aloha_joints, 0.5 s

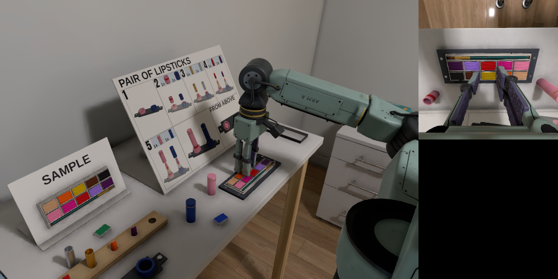R joints 91 98 -76 106 -78 101 -162, 600 -281 33, 0 0 -100, 1 100 0, 35. Torso joints 574. Base. Camera 244 354 529, 52 -68 -51, -78 -62 2
[1.586, 1.716, -1.326, 1.857, -1.358, 1.762, -2.827, 0.29, 0.574, 0.000, 0.000, 0.000]

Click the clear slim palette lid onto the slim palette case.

[1.580, 1.800, -1.277, 1.787, -1.276, 1.798, -2.551, 0.29, 0.574, 0.000, 0.000, 0.000]
